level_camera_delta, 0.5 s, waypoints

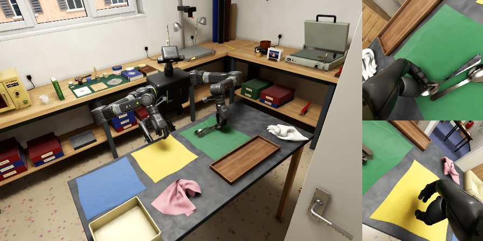R -163 741 1011, -5 100 7, 59 9 -80, 26, tips 15 26 124, 23 67 125, 6 67 125, -10 40 66, -21 39 60. L 181 772 1139, -17 94 30, -51 -34 79, 0, tips 15 -42 124, 23 -54 125, 6 -54 124, -10 -43 56, -22 -42 51. Base. Camera 823, -4 54 84, 100 8 0

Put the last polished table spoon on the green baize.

R500500500500500500501i501500500m500500500r500500500l500500499 L501517501497501505500t501486495i499507498m500505498r500500500l501502501 B500500500
